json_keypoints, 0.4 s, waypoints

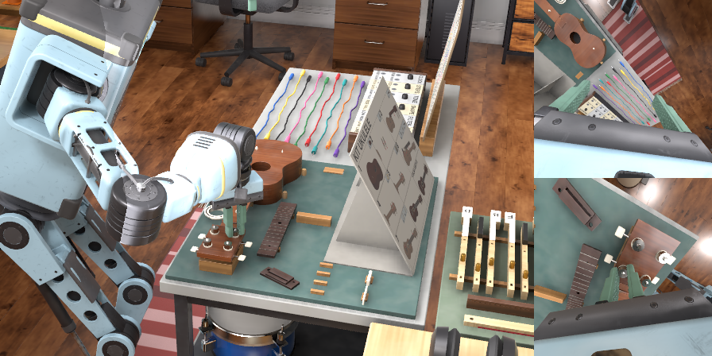R 380 -254 881, 0 0 -100, -90 -44 0, 15. L 366 282 1210, 0 0 -100, -42 91 0, 110. Base. Camera 494 -1782 1878, -3 87 -49, 100 4 1
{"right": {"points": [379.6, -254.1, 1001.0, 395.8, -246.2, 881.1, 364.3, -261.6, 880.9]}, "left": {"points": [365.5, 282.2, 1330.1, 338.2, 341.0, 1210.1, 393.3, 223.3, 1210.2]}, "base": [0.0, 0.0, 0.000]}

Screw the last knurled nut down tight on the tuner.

{"right": {"points": [379.8, -254.2, 1000.1, 401.1, -244.3, 880.2, 359.2, -263.4, 880.0]}, "left": {"points": [365.6, 282.1, 1330.2, 338.3, 341.0, 1210.1, 393.4, 223.2, 1210.2]}, "base": [-0.1, 0.1, 0.000]}
